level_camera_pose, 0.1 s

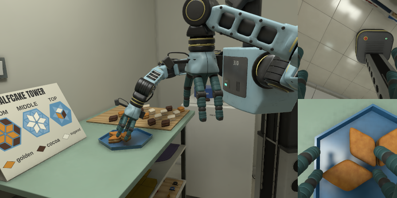R -130 361 1004, -48 88 -5, -11 0 99, 70, tips 19 -43 131, 19 43 131, -19 44 131, -19 -44 131. L 120 148 565, 0 100 0, -12 0 99, 112, tips 19 66 131, 19 -66 131, -19 -66 131, -19 66 131. Base. Camera 419, -1 21 98, 100 4 0
R468590501452588495489500599070t500500500i500500500m500500500r500500500 L530537391500600500488500599112t500500500i500500500m500500500r500500500 B500500500

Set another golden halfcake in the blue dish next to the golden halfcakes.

R468594501452588494489500599070i500501500m500491499r500507500
